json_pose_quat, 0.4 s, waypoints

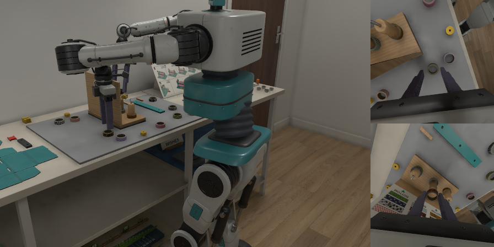R 550 -18 939, -9 30 -95, -95 -30 0, 41. L 448 169 858, 0 0 -100, -89 47 0, 56. Base. Camera -456 1039 1359, 49 -79 -38, -85 -53 2
{"right": {"position": [0.550, -0.018, 0.939], "rotation": [0.093, -0.797, 0.584, 0.127], "gripper": 0.041}, "left": {"position": [0.448, 0.169, 0.858], "rotation": [0.001, 0.517, -0.856, 0.000], "gripper": 0.056}, "base": [0.000, 0.000, 0.000]}

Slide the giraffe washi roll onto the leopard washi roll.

{"right": {"position": [0.548, -0.018, 0.908], "rotation": [0.093, -0.797, 0.584, 0.126], "gripper": 0.036}, "left": {"position": [0.446, 0.170, 0.831]}}
